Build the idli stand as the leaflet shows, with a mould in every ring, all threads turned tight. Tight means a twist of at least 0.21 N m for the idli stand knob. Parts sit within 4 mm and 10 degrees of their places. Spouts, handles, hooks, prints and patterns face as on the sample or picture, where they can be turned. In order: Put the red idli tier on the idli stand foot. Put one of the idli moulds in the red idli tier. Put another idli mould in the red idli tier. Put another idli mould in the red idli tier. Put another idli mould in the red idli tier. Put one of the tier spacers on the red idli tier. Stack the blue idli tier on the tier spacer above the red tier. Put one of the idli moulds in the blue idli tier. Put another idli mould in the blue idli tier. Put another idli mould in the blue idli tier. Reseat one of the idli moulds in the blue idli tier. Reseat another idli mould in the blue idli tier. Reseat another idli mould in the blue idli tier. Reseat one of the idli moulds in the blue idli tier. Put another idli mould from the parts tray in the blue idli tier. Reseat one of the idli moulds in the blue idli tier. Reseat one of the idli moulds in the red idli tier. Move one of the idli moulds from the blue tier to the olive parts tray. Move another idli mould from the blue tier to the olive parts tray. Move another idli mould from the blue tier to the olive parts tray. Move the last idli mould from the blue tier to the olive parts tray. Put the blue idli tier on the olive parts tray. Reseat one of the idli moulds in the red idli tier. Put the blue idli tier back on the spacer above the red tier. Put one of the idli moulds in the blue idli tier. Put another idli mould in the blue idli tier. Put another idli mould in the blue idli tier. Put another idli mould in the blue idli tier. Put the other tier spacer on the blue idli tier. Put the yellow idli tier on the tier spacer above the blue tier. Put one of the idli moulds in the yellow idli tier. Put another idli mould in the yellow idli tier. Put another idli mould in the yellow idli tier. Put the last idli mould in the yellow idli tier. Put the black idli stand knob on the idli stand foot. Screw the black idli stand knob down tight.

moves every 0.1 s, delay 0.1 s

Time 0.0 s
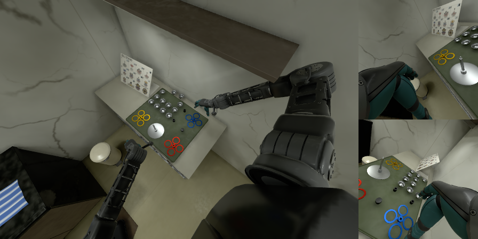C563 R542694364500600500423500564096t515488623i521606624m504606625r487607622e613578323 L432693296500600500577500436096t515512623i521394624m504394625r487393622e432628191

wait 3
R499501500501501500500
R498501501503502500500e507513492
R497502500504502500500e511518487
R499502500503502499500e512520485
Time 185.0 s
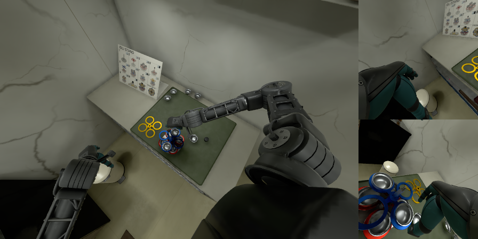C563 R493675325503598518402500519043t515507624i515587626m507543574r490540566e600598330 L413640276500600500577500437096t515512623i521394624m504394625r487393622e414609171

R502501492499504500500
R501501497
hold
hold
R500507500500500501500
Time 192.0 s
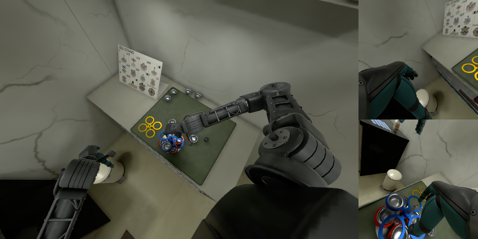C563 R489670309500600503402499521042t515507625i515586626m507543574r490540566e598602329 L413640276500600500577500437096t515512623i521394624m504394625r487393622e414609171

R481511479
R488514486499501500500
R494513492e492510496
hold
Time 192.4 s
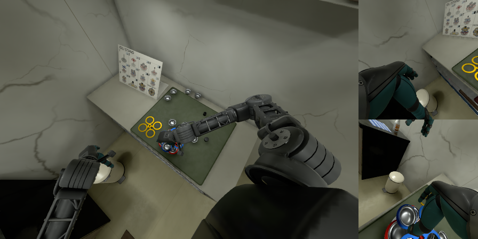C563 R481674299500600501403500523042t515507625i515586626m507543574r490540566e590614325 L413640276500600500577500437096t515512623i521394624m504394625r487393622e414609171

R499502500
hold
hold
R502506500500500501500
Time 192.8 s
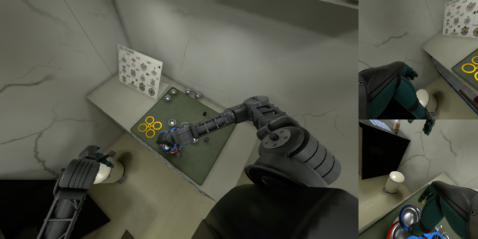C563 R480676299500600500403500523042t515507625i515586626m507543574r490540566e588615325 L413640276500600500577500437096t515512623i521394624m504394625r487393622e414609171

R503512500500500502500
R503516500
R501514500500500501500t500504500i500496500
R500510500
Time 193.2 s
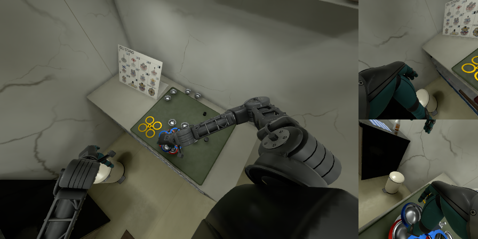C563 R481680299499600500403499523042t515507625i515586626m507543574r490540566e590616324 L413640276500600500577500437096t515512623i521394624m504394625r487393622e414609171

R500506500t500504500i500496500
Rt500504500i500495500
R499501500
Rt500503500i500495500
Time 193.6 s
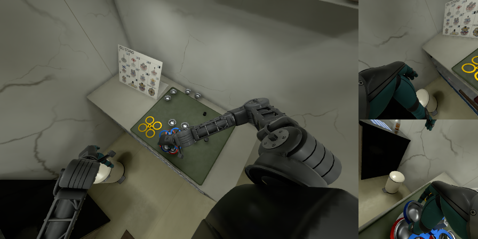C563 R481683299498600500403498524036t515512625i515581626m507543574r490540566e590617323 L413640276500600500577500437096t515512623i521394624m504394625r487393622e414609171

R500500500i500497500
R500498500t501508499i501491499m500500498r500500498
R501495500t501514498i501486498m500500497r500500497
R500492500t501515498i501485498m500500497
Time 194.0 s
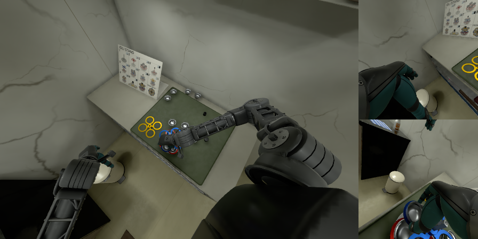C563 R481682299499600500403498524033t515513624i515579626m507543573r490540565e590617323 L413640276500600500577500437096t515512623i521394624m504394625r487393622e414609171

R500490500t501516498i501482497m500500497r500500497
R500485500m500500497r500500497
R501479501m500500497
R504473501t502516498m500500497r500501497
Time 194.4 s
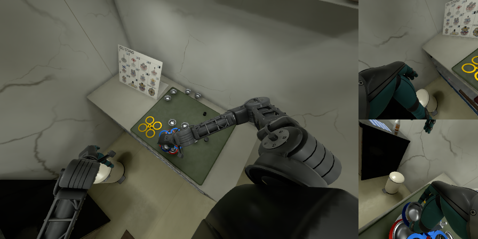C563 R481678299498600500403498524032t515514624i515578625m507543569r490541561e590615324 L413640276500600500577500437096t515512623i521394624m504394625r487393622e414609171

R508472501
R514477500m500500497r500501497
R519484501
R525494503
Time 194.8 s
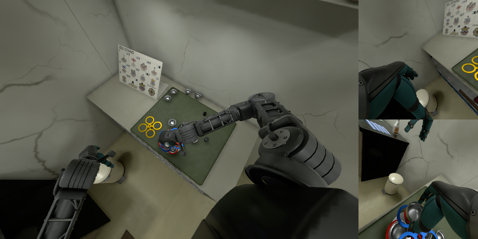C563 R484668299498600501403498523032t515514624i515578625m507543566r490542558e593610327 L413640276500600501577500437096t515512623i521394624m504394625r487393622e414609171

R529502506500499500500t500517498m500501498r500501499
R532507511
R534509516
R536511524
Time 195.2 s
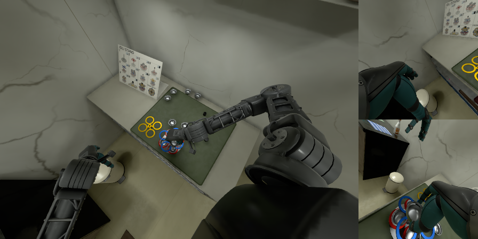C563 R495668301498600501403498523032t515514624i515578625m507544563r490543556e602599328 L413640276500600501577500437096t515512623i521394624m504394625r487393622e414609171

R537512531500499500500
R537512535
R536512537500499500500
R535513538
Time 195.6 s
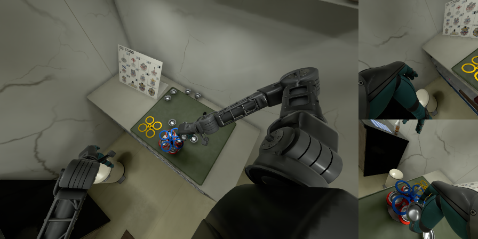C563 R509672312498600501402498522032t515514624i515578625m507544563r490543556e610580329 L413640276500600501577500437096t515512623i521394624m504394625r487393622e414609171

R534513538500499500500
R532513536
R529514532
R525516528
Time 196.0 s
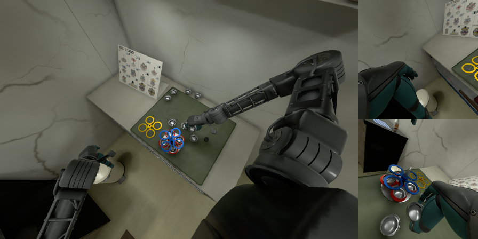C563 R523677327498600500402498521032t514514624i515578625m507544563r490543556e612567329 L413640276500600501577500437096t515512623i521394624m504394625r487393622e414609171

R521519524500499500500
R517521520
R513523515
R509525510
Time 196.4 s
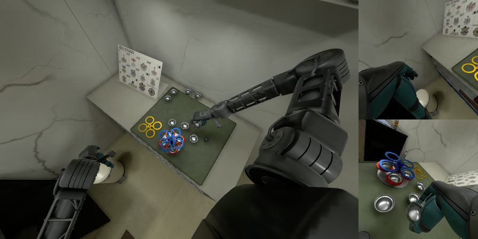C563 R532685338498600500402498520032t514514624i515578625m507544563r490543556e613567329 L413640276500600501577500437096t515512623i521394624m504394625r487393622e414609171

R506525506500500499500
R503517503
hold
hold
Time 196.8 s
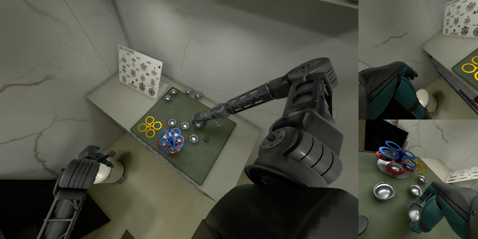C563 R534694341499600500402499520032t514514624i515578625m507544563r490543556e612574329 L413640276500600500577500437096t515512623i521394624m504394625r487393622e414609171

hold
hold
R500503500
R500507500
R499509500
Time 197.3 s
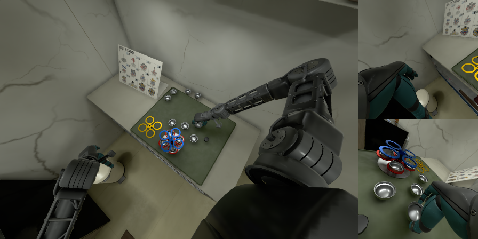C563 R534694341499600500402499520032t514514624i515578625m507544563r490543556e612574329 L413640276500600500577500437096t515512623i521394624m504394625r487393622e414609171

R499508499500500501500t500512498i501488498m500501500
R500506500t500504500i501496500m500501500
R501504500t500499500i500501500m500499500
Rt500497500i500503500m500499500
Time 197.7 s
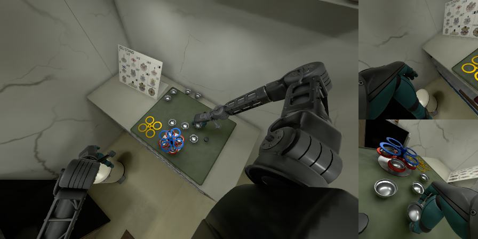C563 R534697341498600500402498519033t514513624i515578625m507545563r490543556e612578329 L413640276500600500577500437096t515512623i521394624m504394625r487393622e414609171

Rt501495500i500505500
Rt501495500i500506500m500499505r500498504
Rt500497500i500504500m500500506r500499505
Rt500499500m500501507r500499505
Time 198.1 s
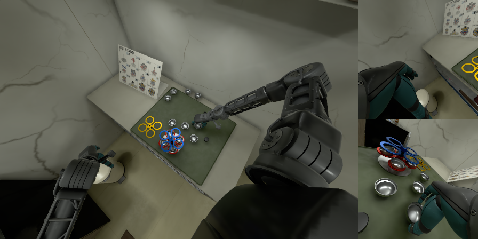C563 R534698341498600500402498519040t515509624i515583625m507544564r490542557e612578329 L413640276500600500577500437096t515512623i521394624m504394625r487393622e414609171

R499496500t500499500i500501500m500500506r500499506
R499489500m500500505
R497483499
R495480497
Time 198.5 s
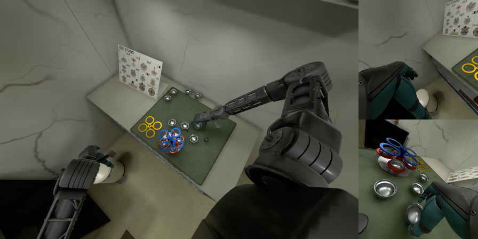C563 R534696341498600500402498519043t515507624i515586625m507544573r490540565e612576329 L413640276500600500577500437096t515512623i521394624m504394625r487393622e414609171

R489479493t500511500i500488500r500500501
R484479490
R478479486t500510500i500489500
R473478483498500500500t500498500i500498500
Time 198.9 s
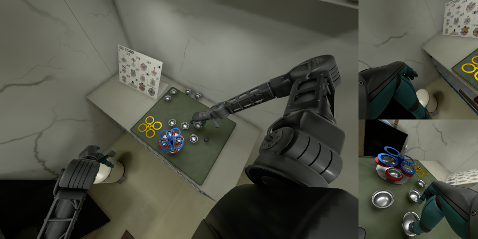C563 R530688338498600500402498520031t515514625i515577626m507544574r490540566e612571329 L413640276500600500577500437096t515512623i521394624m504394625r487393622e414609171

R469478481496500501500t500503499i501494499r500500499
R467479481492499501500t500502500i500499500r500500499
R466480480489499501500t500504500r501500500
R463479479486498502500t500503500i500498500r500500501
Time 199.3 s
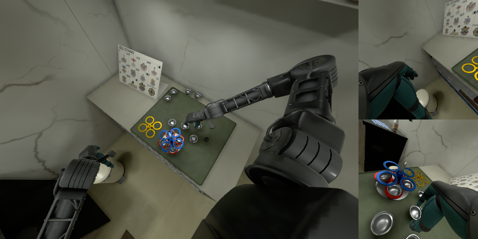C563 R519679331498600495402499519025t515518624i515571625m507544574r490540565e612572330 L413640276500600500577500437096t515512623i521394624m504394625r487393622e414609171

R459478477484498503500t501509498i501491498m500500498r500500498e490522504
R457477476483498503500t500501500i500501500m500500501r499500500e488526504
R457477476483498503500e484529504
R462482477485499502500
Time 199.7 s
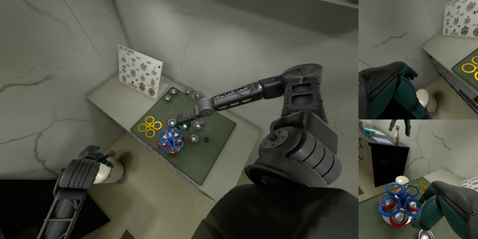C563 R502670321495597475401499517016t516524623i516567624m507544573r490540565e608581331 L413640276500600500577500437096t515512623i521394624m504394625r487393622e414609171

R467485480488499502500r500500501
R475492485492499501500
R482497490495500501500
R491500495
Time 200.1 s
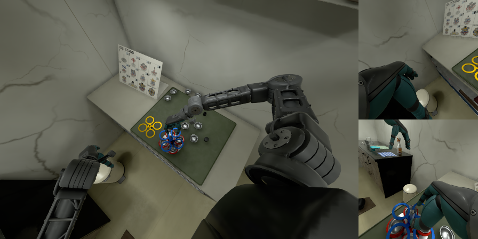C563 R489664312494591459401500515023t515521624i515573625m507544575r490540566e602592332 L413640276500600500577500437096t515512623i521394624m504394625r487393622e414609171

R497500498499500500500
hold
hold
R500502500
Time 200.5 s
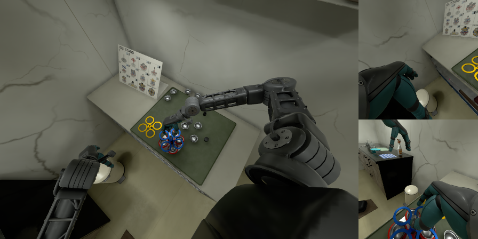C563 R487664311494590456401500515023t515520624i515573625m507544575r490540566e600595332 L413640276500600500577500437096t515512623i521394624m504394625r487393622e414609171

R501510500
R501519499
R501526499
R500528500
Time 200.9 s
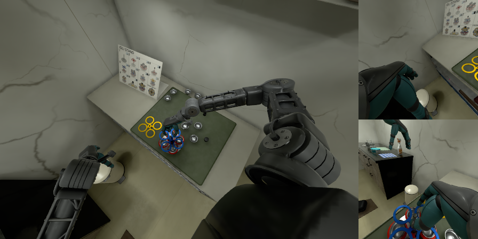C563 R487667311494590456401500515023t515520624i515573625m507544575r490540566e599596331 L413640276500600500577500437096t515512623i521394624m504394625r487393622e414610171

R500528501
R500526500
R500521500
R500515500
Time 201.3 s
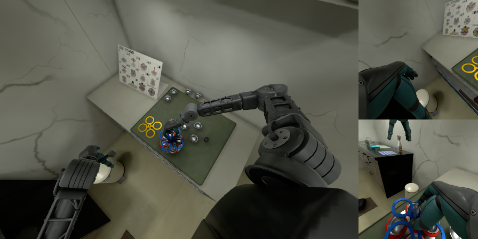C563 R487678311494590456401500515023t515520624i515573625m507544575r490540566e597602329 L413640276500600500577500437096t515512623i521394624m504394625r487393622e414610171

R500508501
R500503500
hold
Rt500505500i500496500
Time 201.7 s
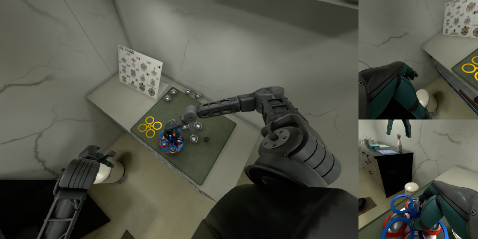C563 R487682311493590456401500515022t515521624i515572625m507544575r490540566e597604329 L413640276500600501577500437096t515512623i521394624m504394625r487393622e414610171

hold
Rt500505500i500495500
Rt500499500i500495500
Ri499495500
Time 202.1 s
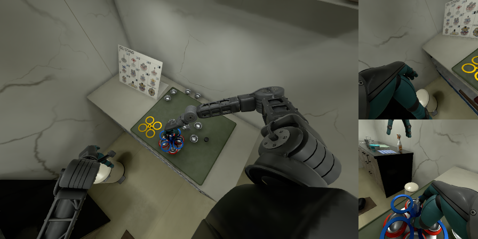C563 R487682311493590457401500515018t516524625i515570626m507544575r490540566e597604329 L413641276500600501577500437096t515512623i521394624m504394625r487393622e414610171

Ri500494500
Ri500494500
Ri500493500
Ri500493499
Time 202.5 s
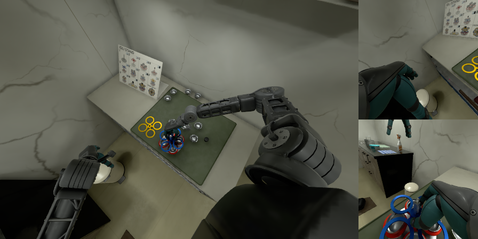C563 R486682311493590457401500515017t516523624i515565626m507544575r490540566e597604329 L413640276500600501577500437096t515512623i521394624m504394625r487393622e414610171

Rt499500500i501492499
Rt500503500i501495499
Rt500510498i502489497m500500498r500500498
Rt501517496i503484494m500500497r500500497
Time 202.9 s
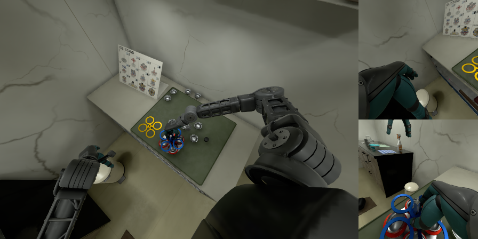C563 R487682311493590457401500515014t516523625i516561626m507544575r490540566e597604329 L413640276500600500577500437096t515512623i521394624m504394625r487393622e414610171

Rt501518496i503481493m500500497
Rt501518496i503480493m500500497r500500497
Rm500500497r500500497
Rm500500497
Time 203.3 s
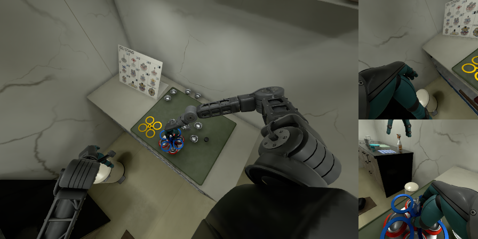C563 R487682311493590457401500515012t515525624i516560626m507544571r490540562e597604329 L413640276500600500577500437096t515512623i521394624m504394625r487393622e414609171

R501498500m500500497r500501497
R501495500
R500493500t502517495m500500497r500501497
R500492500
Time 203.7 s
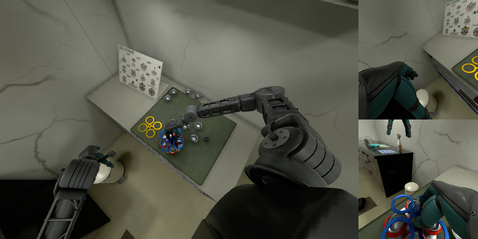C563 R487681311494590456401500515012t515525624i516560626m507544567r490541559e597604329 L413640276500600500577500437096t515512623i521394624m504394625r487393622e414609171

R500492500m500500497r500501498
R500491500t501512498i502485495m500500497r500501498
R500488500t501507499i501490497
R500484500m500501499r500501499
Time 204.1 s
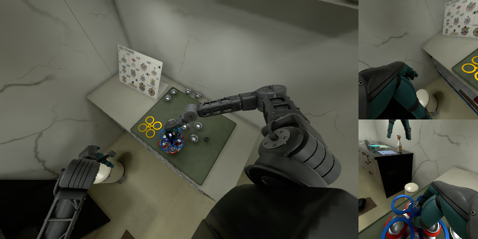C563 R487678311493590457401500515013t515525624i515560626m507544564r490542556e597602329 L413640276500600500577500437096t515512623i521394624m504394625r487393622e414610171

R500481500
R501480500t502509498
R501479499
R500480499
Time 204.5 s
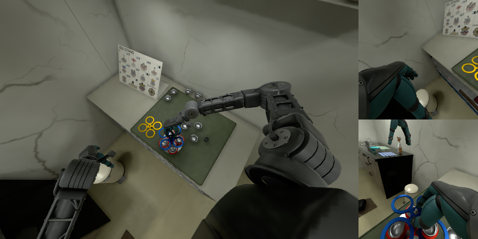C563 R487671311493590457401500515014t516524625i515560626m507545563r490543556e599599330 L413640276500600500577500437096t515512623i521394624m504394625r487393622e414610171

R500481500
R500482500
R500488501
Rt500510498i502488496
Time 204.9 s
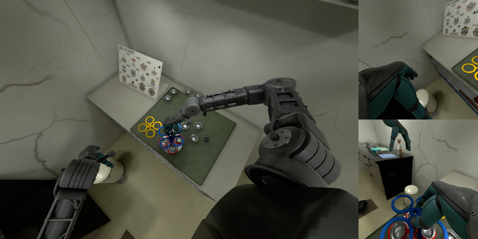C563 R487663311494590457401500515014t516524625i515560626m507545563r490543556e600595331 L413640276500600500577500437096t515512623i521394624m504394625r487393622e414609171

Rt500512497i502486495
Rt501514497i503485495
R500499500t501516496i503484494
R500497499t502519495i503482493
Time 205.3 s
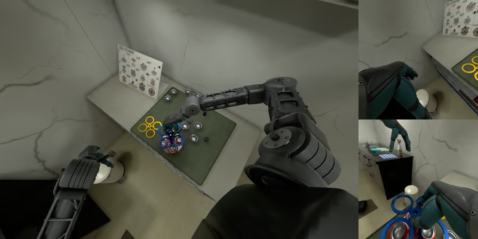C563 R487663311494590457401500515014t516524625i516559626m507545563r490543556e600594331 L413640276500600500577500437096t515512623i521394624m504394625r487393622e414609171

R501492499m500500499
R507490495
R516493490
R525497483
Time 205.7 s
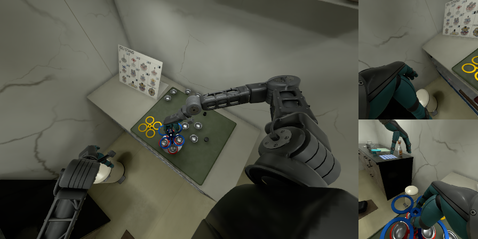C563 R489660310493590457401500515013t516524624i516559626m507545563r490543556e601592332 L413640276500600501577500437096t515512623i521394624m504394625r487393622e414610171

R532499477
R536499474
R538500473
R535500476
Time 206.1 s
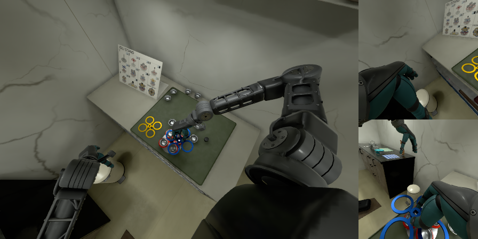C563 R501659301493590457401500515013t516524624i516559626m507545562r490543556e609580331 L413640276500600501577500437096t515512623i521394624m504394625r487393622e414609171

R531501479
R525503482
R522506484
R519509485
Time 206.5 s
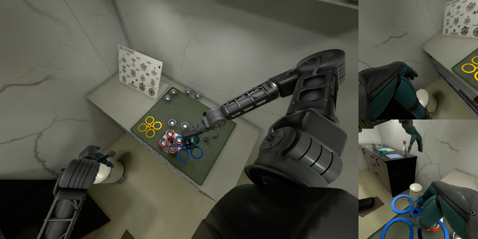C563 R513660293493590457401500515013t516524624i516559626m507545562r490543556e612567329 L413640276500600501577500437096t515512623i521394624m504394625r487393622e414609171

R518512487
R515516489
R514519490
R513522491
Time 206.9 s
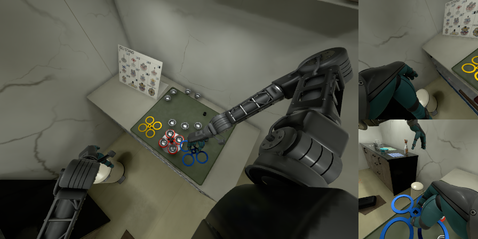C563 R520666288493590456401500515013t516524624i516559626m507545562r490543556e613565329 L413640276500600500577500437096t515512623i521394624m504394625r487393622e414609171

R512525491
R510529493
R508532493
R507534495
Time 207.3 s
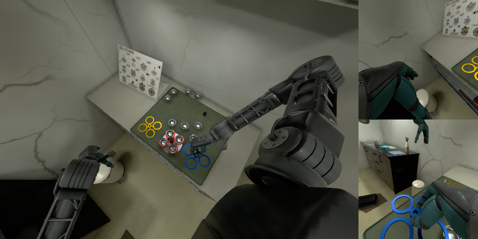C563 R525676285493590456401500515013t516524624i516559626m507545562r490543556e613572328 L413640276500600500577500437096t515512623i521394624m504394625r487393622e414609171

R506536496
R504537498
R502537498e495530496
R501532500
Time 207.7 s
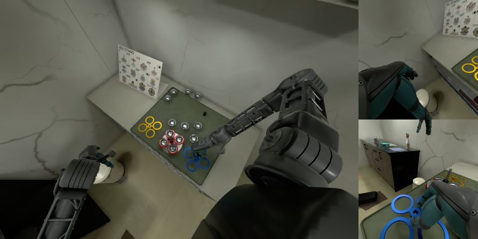C563 R527691283493590456401500515013t516524624i516559626m507545562r490543556e612583328 L413640276500600500577500437096t515512623i521394624m504394625r487393622e414609171

R500523501
R501515500
R500509500
R500506500t501510498i502491497
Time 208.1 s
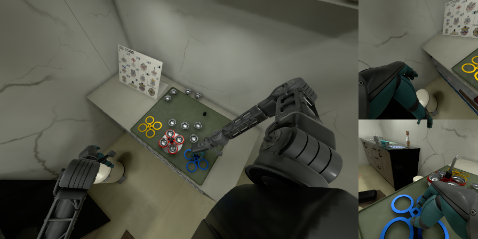C563 R527700283493590456401500515013t516524624i516559626m507545562r490543556e611591326 L413640276500600500577500437096t515512623i521394624m504394625r487393622e414609171

Rt499500500i500499500
R501502500t500498500i500502500
R500501501t500496500i499504500
Rt500493500i499512499m500500502r500499502
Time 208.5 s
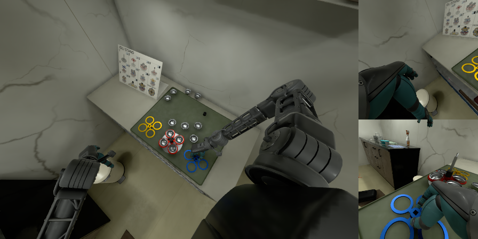C563 R527701283493590456401500515016t516522625i516561626m507545562r490543556e611593325 L413640276500600500577500437096t515512623i521394624m504394625r487393622e414609171

Ri499513499m500497504r500498506
Rt499494500i499514499m499499505r500497507
R500499500t499493500i499513500m499498508r500498506
R500494500501499500500t499494500i500508500m500500506r500500504
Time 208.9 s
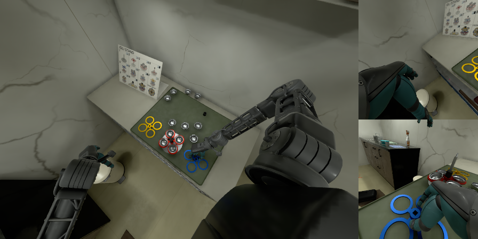C563 R527701283493590456401500515026t516517624i515574625m506543567r490540562e611593325 L413641276500600501577500437096t515512623i521394624m504394625r487393622e414610171

R499488500503499500500i500499501m500500506r500500503
R493485502506498500500t500501500i500495501m500501503
R487484503509496501500t500494500i500506501
R481485505513493501500i500510500
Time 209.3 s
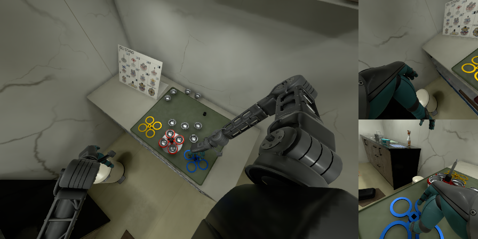C563 R525696284494592461401499513031t515513624i515575626m506543574r490540566e610590327 L413641276500600500577500437096t515512623i521394624m504394625r487393622e414610171

R479487505516492501500t500495500
R478489505518492501500
R479491504518492501500
R480492505518492501500
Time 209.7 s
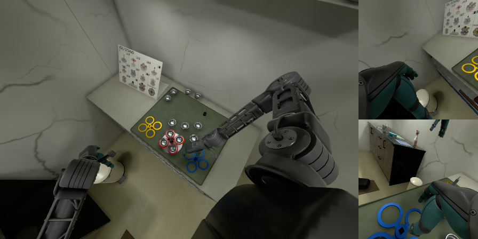C563 R517692287495598482400496502042t515508624i515586625m506544574r490540566e605589331 L413640276500600500577500437096t515512623i521394624m504394625r487393622e414609171

R480492505517492501500
R480493505517492501500
R480493504518492501500
R480494505518492501500
